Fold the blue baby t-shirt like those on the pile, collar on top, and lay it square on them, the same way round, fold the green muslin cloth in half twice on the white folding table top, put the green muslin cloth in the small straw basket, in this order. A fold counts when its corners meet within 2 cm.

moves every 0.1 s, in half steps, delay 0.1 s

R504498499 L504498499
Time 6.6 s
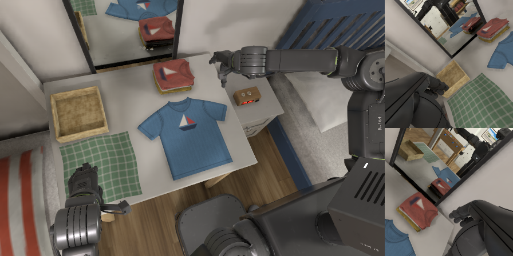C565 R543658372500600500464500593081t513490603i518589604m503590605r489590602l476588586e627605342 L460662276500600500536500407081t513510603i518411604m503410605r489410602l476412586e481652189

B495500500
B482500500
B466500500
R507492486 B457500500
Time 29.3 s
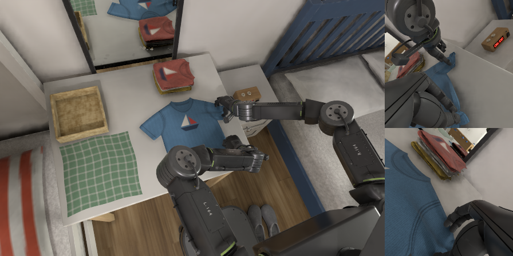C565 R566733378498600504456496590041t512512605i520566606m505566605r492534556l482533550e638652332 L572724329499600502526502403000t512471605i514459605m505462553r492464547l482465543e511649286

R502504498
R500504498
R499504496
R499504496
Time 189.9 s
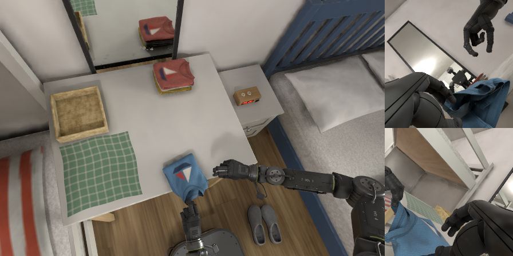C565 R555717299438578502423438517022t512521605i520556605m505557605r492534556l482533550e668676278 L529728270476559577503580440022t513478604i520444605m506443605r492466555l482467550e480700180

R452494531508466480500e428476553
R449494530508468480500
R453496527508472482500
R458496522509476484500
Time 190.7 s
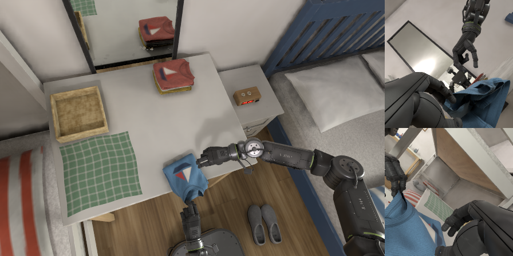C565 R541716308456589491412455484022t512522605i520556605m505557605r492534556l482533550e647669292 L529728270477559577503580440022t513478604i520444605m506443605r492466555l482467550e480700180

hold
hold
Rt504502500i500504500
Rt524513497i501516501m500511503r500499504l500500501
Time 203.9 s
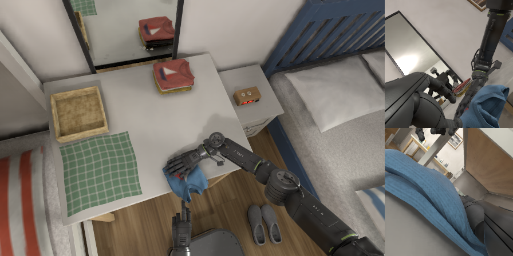C565 R524747309464591480421459455024t541588562i523620581m504629585r485622582l467604571e600683282 L523720263502570571500571430039t513478604i520444605m503411605r492466555l482467550e466683171

Ri499499502
R503502497 L498494502
Ri499500500
hold
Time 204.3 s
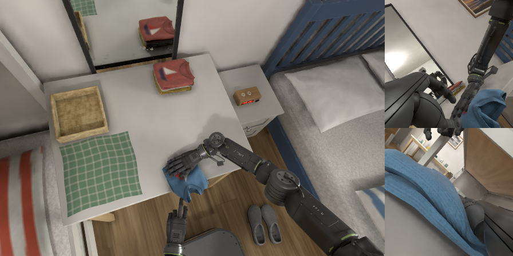C565 R524747309464591480421459455024t542588562i522621581m504629585r485622582l467604571e600683282 L521718264513574566496567426039t513478604i520444605m503411605r492466555l482467550e462676171

Ri500501499
hold
Rm501499501 L500500502498504500500i500504500m502504500
L497500513492512500500t500498500i500505500m502510500
L493498524484520502500i500505500m502512500
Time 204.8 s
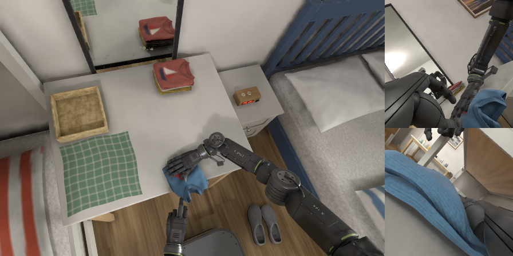C565 R524747309465591480421459455024t542588562i522622580m504629586r485621582l467604571e600683282 L521718265513574566495567426037t513478604i520445605m504413605r492466555l482467550e462676171

Ri501500500m500499501r501500501 L490498537479524505500m500512500
L489496543477526507500t500499500m500512500
L489496550478524511500t500498500m500512500
Ri500499500 L489494552478524513500m500512500
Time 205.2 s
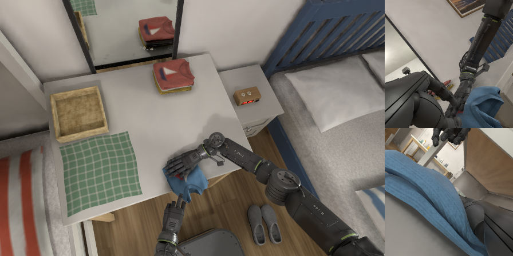C565 R524747309465591480421459455024t542588562i523622580m504628586r485622581l467604571e600683282 L519718270519582554483557420025t513477604i520449605m505428605r492466555l482467550e459672175

L492494553479522515500t500498500m500512500
Ri500498500r500499501 L492494553477522515500t500498500m500512500
Ri500498501 L493496553477522515500t500498500m500512500
Ri500498502r500499500 L493496551477522515500t500498500m500505500e491428594
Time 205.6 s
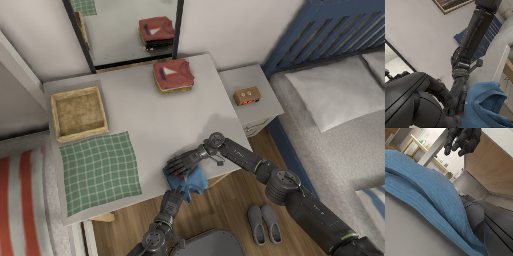C565 R524747309464591480421459455024t542588562i523621580m504628586r486622582l467604571e601683282 L518718278519588543470547417017t513475604i520449605m505441605r492466555l482467550e456666186

Ri500497503 L497498550477524515500t500501500m500500499
L497504550477522515500t500494499i500503499m500502499
Ri499497503m499500500 L503522549477522515500t500499500i501500500m500502500
L504540544479518515500t501494498i500503499m500504499
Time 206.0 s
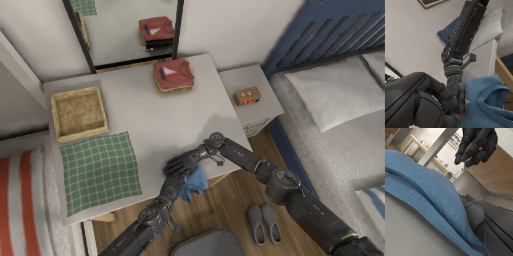C565 R524747309464591480421459455023t542588562i523619582m504628586r486622581l467604571e600683282 L517719287516595526453531417010t513472604i520451605m505447605r492466555l482467550e455654202

Rr499500501 L505554532484514512500t500502501i500498501m500499501
L504558518t500502501m500500501
Ri500499503 L503550505m500500501
Rr500499501 L502540500
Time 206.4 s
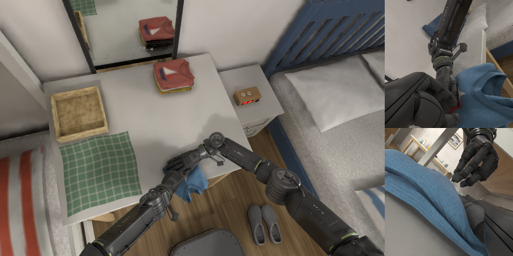C565 R524747309464591480421459455023t542588562i522619582m503629586r485622581l467604571e601683282 L517728292512598517445520419011t513472604i520449606m505448605r492466555l482467550e460648217

Ri500499502m501500500 L502522498
Ri500500501r500499501
hold
Ri499500500
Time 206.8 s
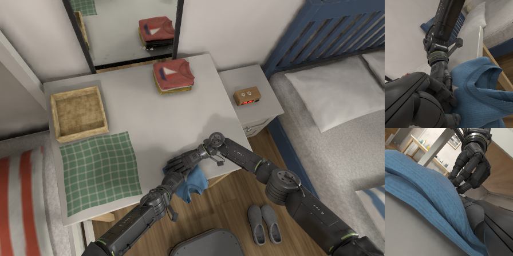C565 R524747309464591480421459455024t542588562i522620582m504629585r485622582l467604571e601683282 L517732292511598517445520419011t513472605i520449606m505449605r492466555l482467550e460652218

Ri499500500
Rr500499501
Ri500499500 L502500500
L502504500
Rm500500501 L502506500
Rr501499500 L502508500
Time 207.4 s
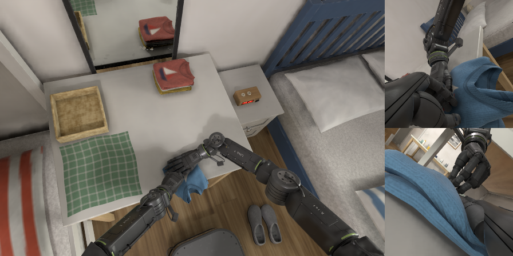C565 R524747309464591480421459455024t542588562i522620581m504629585r485622582l467604571e601683282 L517732292511598517445520419011t513472605i520449606m505449605r492466555l482467550e460653217

L502508500
Rm499499501 L502508500
Rr500499501
Ri501500501m499500500 L502502500
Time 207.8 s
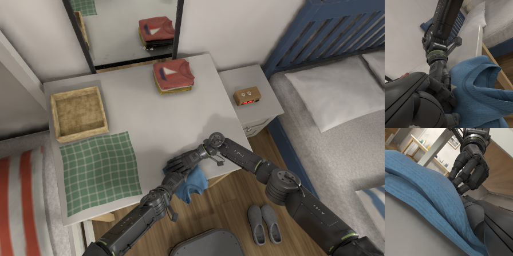C565 R524747309465591480421459455024t542588562i522620581m504629586r486621581l467604571e600683282 L517733292511598517445520419010t513471604i520449606m505449605r492466555l482467550e461653217

hold
Rr500499502
Rm500500499 Lt500502501
Rm500501498r500500501
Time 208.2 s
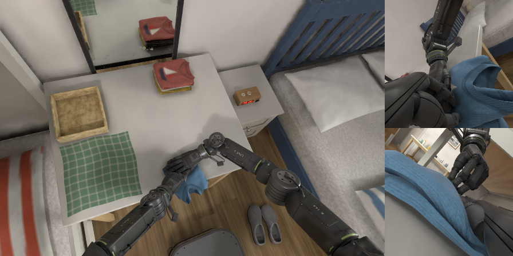C565 R524747309465591480421459455024t542588562i523621581m503630585r485621582l467604571e600683282 L517733292511598517445520419010t513471604i520449606m505449605r492466555l482467550e460653218

Ri500499501m500499499 Lt500503501
Rm500499501
hold
R502496502
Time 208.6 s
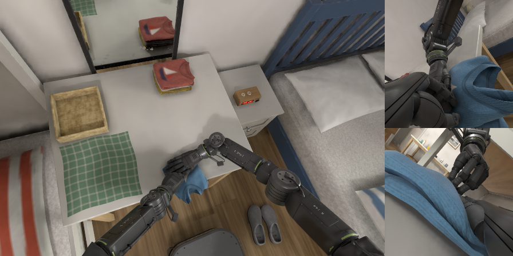C565 R524747309465591480421459455024t542588562i523621581m503629584r485622582l467604571e600683282 L517733292511598517445520419010t513471605i520449606m505449605r492466555l482467550e460653218

R502486508
R507468513 Lt500503500
R515450519t501500501
R534436523r500500499
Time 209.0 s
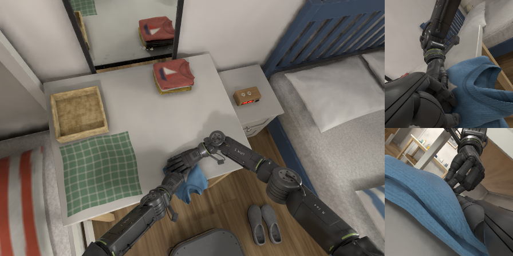C565 R524744311465591480420460455024t542588563i523620582m503629585r485621583l467604571e601682283 L517733292511598517445520419010t513471604i520449606m505449605r492466555l482467550e460653218

R559430526t503500500i500500499 Lt499504501
R578428527500504502500
R587428523498510502500t503499499
R581434512499518504500
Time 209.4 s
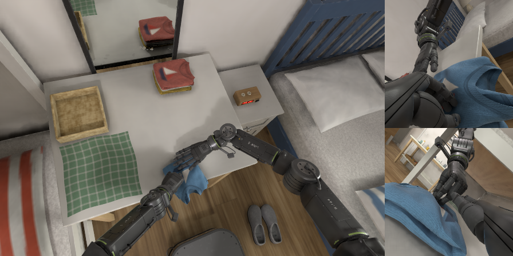C565 R531734315465592481420460455024t545588563i523620582m503629586r485621582l467604571e616678290 L517733292511598517445520419011t513472604i520449606m505449605r492466555l482467550e460653217

R567444499501528506500i500500501
R552458486502534510500t501500500
R541468481502540510500t500501500i499500500
R534476476503540512500
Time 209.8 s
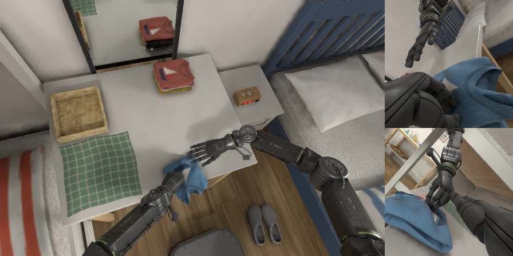C565 R544724316459590489415457469025t547587562i523620582m503629586r485621582l467604571e638675292 L517733292511598517445520419011t512472604i520449606m505449605r492466555l482467550e460653217

R529480475502540510500t499500500 Lt500503501
R524482472503540512500t501500500i500501500
R520484471505540511500t501500500
R515484468505540511500
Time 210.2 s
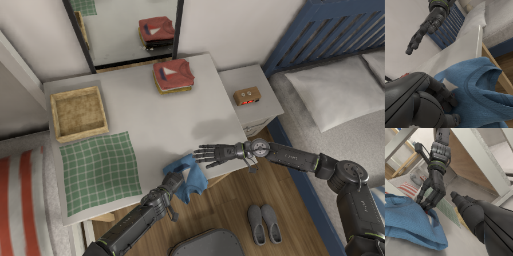C565 R549721313452588501412453489025t547587562i522621581m503629586r485621582l467604571e653673289 L517733292511598517445520419011t512472604i520449606m505449605r492466555l482467550e460653217

R510484463507540511500i501500500
R509484459507540513500t501499500i500499500
R511486457509540512500t500499500
R513492458509540512500t499500500
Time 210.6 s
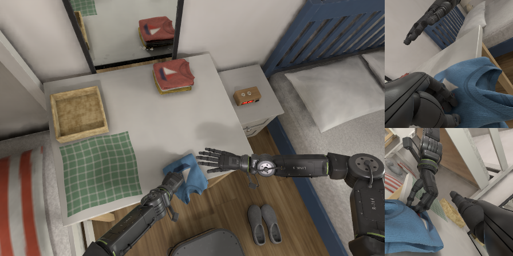C565 R550718307448584516416447507024t547587562i522620582m503629586r485621582l467604571e658660291 L517733292511598517445520419011t512472605i520449606m505449605r492466555l482467550e460653218

R513494458510540510500i500499500
R511496457510540510500i500499500e481508506 Lt500503501
R508496453512540509500i500503496
R503496452512538509500
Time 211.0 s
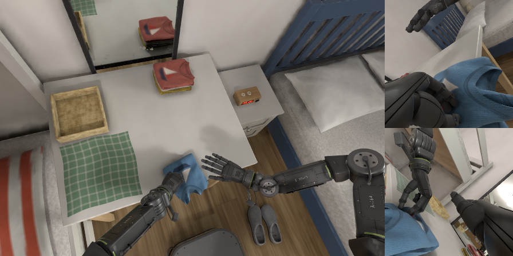C565 R552716300448579533423440523023t546587562i522616587m503629586r485621582l467604571e655655293 L517733292511598517445520419011t512472605i520449606m505449605r492466555l482467550e461653218

R502496452514538509500
R500496455515538511500i501503496e467576489
R499498457515538511500e468592478
R497500458517538511500i500499500e470606468
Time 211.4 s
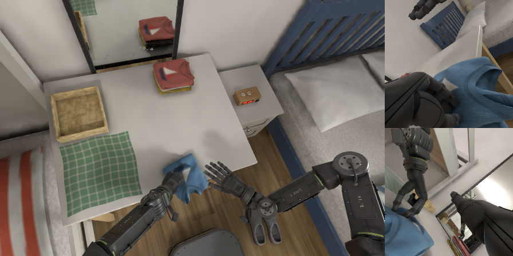C565 R553716293453573550433434534024t546587562i522618584m503629586r485621582l467604571e650663293 L517733292511598517445520419010t512472605i520449606m505449605r492466555l482467550e461653218

R491502459517538513500i500502497e480632439 Lt501504500
R489506459517538513500e496660400
R487510462517538513500e501670367
R488516464519540510500e490658348
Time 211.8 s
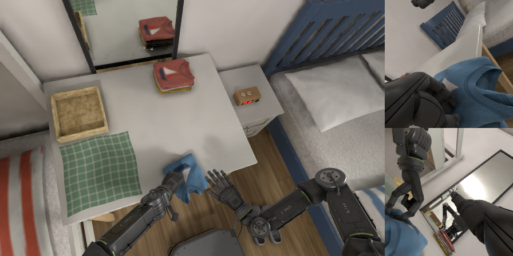C565 R551716287461565565446426541023t546587562i522618585m503629586r485621582l467604571e647684285 L517733292511598517445520419011t513472604i520449606m505449605r492466555l482467550e461653218

R484520465521540510500e471634345 Lt500503501
R478524464523538509500e455610348
R473528463525536509500i500499500e442588353
R469530462525536509500i500502497e432570355
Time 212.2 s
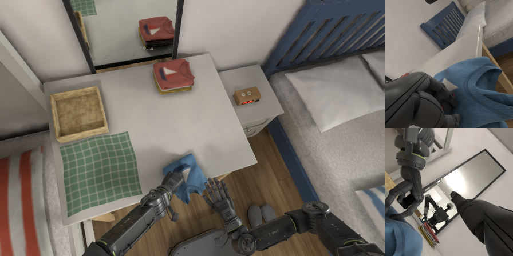C565 R548719281474556579460419544023t546587562i522618585m503629586r485621582l467604571e644708260 L517733292511598517445520419011t513472604i520449606m505449605r492466555l482467550e461653218

R466534460525536509500e423552358
R467534462523534509500i501504495e419536367
R468530468520528508500e422522382
R474526475515522505500e431510405
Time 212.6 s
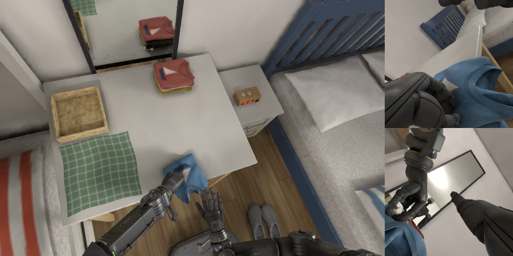C565 R544723276487544589472412540023t546587562i522618585m503629586r485621582l467604571e632718236 L517733292511598517445520419011t513472604i520449606m505449605r492466555l482467550e461653218

R479520480511518504500e444502426
R487514487507512503500e460498450
Ri500499500
Ri500502497
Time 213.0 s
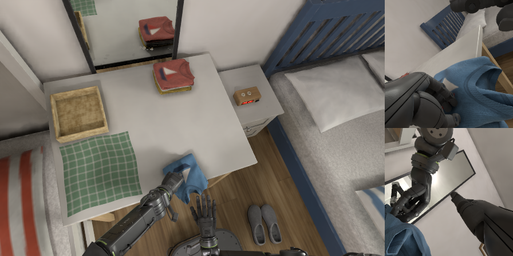C565 R540727273497537593480409535023t546587562i522618584m503629586r485621582l467604571e622719222 L517733292511598517445520419010t513472604i520449606m505449605r492466555l482467550e461653218

hold
Lt499504502
hold
Rt501500500
Rt509493504i499499501m500498502r500500501
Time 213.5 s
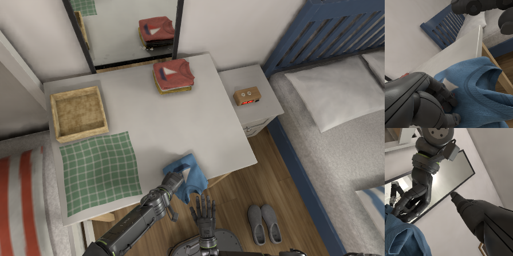C565 R540727272497536593480409535023t546587562i522618585m503629586r485621582l467604571e621719221 L517733292511598517445520419010t513472605i520449606m505449605r492466555l482467550e461653218

R502500500t519472518i498489510m500489510r501496505l500499501
Rt512447532i497482514m500479515r502485513l503495506 Lt499505500
Rt484427538i497475516m500469516r503480515l506490511
Rt451426526m500471510r503476514l508489511
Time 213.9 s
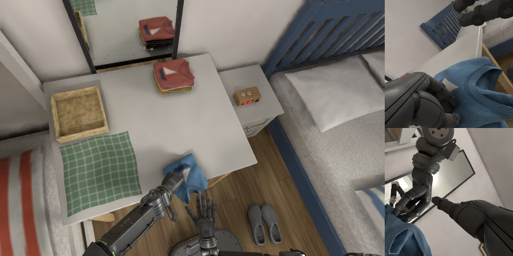C565 R540727272497537593480409535043t564553585i520603597m503614598r487613590l468601575e621719221 L517733292511598517445520419010t513472605i520449606m505449605r492466555l482467550e461653218

Rr502483508l506492507
Rt472473499i499497501r501488505
Rt490490497l502496503
Rt495496499
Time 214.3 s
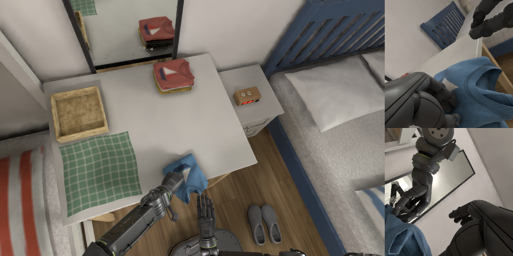C565 R540727272497537593480409535081t517492604i518588604m503590605r489591602l475591584e621719221 L517733292511598517445520419011t513472604i520449606m505449605r492466555l482467550e461653218

R502504500
R500512500e495500489
R498522500
R498530500
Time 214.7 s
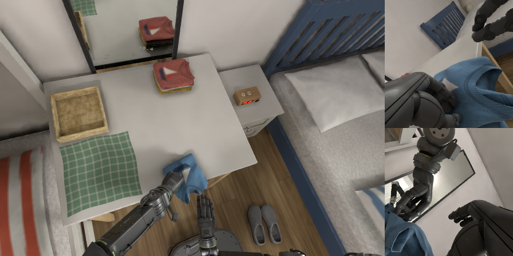C565 R539728272497537593480409535081t513489603i517587605m503590605r489590602l476588586e621719220 L517733292511598517445520419011t513472604i520449606m505449605r492466555l482467550e461653218

R497538505
R494544510
R490542521e473496508
R487536532
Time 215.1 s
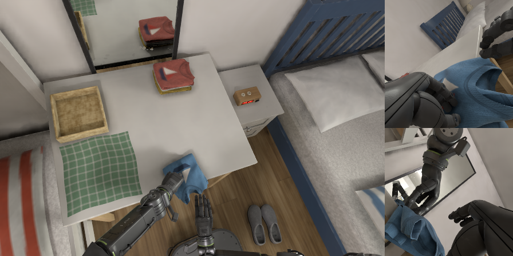C565 R538735274497536593480408535081t513489603i517587605m503590605r489590602l476588586e618719220 L517733292511598517445520419011t513472604i520449606m505449605r492466555l482467550e461653218

R485524542
R484512547e476496538
R482504549e480494546
R482498549e480494548
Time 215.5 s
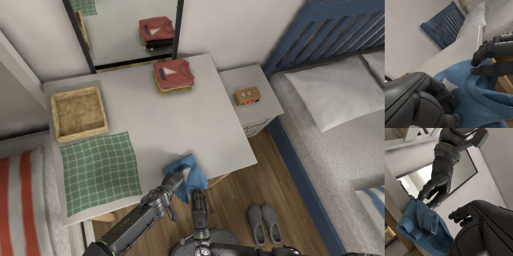C565 R536739281497536593480408535081t513489603i517587605m503590605r489590602l476588586e613718223 L517733292511598517445520419011t513472604i520449606m505449605r492466555l482467550e461653218

R483494545e481492541
R486494538e485492534
R490494529e488494527 Lt500505501
R493494522
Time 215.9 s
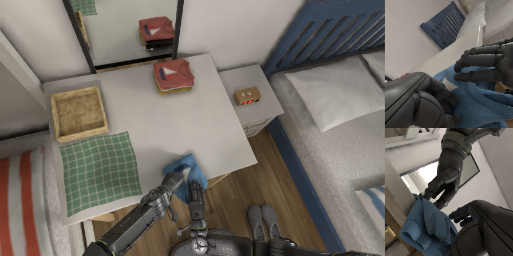C565 R533738288497536593480409535081t513489603i517587605m503589605r489590602l476588586e610717231 L517733292511598517445520419011t513472604i520449606m505449605r492466555l482467550e461653218

hold
hold
hold
hold
hold
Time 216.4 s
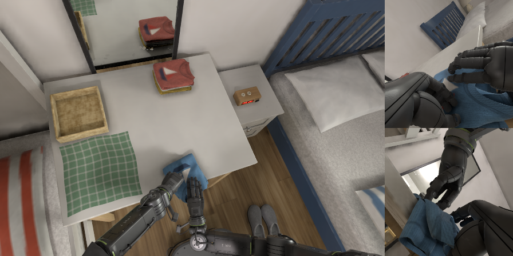C565 R532738290497537593480409535081t513489603i517587605m503590605r489590602l476588586e609716233 L517733292511598517445520419011t513472604i520449606m505449605r492466555l482467550e461653218

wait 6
Lt499504502
hold
hold
Lt499505501
Lt499505500
hold
hold
hold
hold
